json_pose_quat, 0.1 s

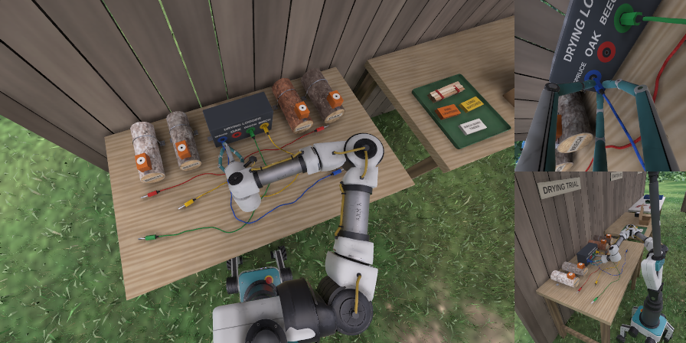R 665 58 54, 88 22 -42, -42 -6 -90, 14, tips 0 -17 199, 10 5 200, -11 6 200. Base. Camera 238 -13 848, 35 -5 -93, -15 -99 0
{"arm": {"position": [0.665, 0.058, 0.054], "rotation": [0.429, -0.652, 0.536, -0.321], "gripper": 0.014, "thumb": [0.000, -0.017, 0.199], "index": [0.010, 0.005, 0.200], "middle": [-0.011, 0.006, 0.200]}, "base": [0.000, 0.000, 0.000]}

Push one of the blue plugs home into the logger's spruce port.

{"arm": {"gripper": 0.036, "thumb": [0.000, 0.015, 0.186], "index": [-0.028, -0.016, 0.178], "middle": [0.029, -0.017, 0.177]}}
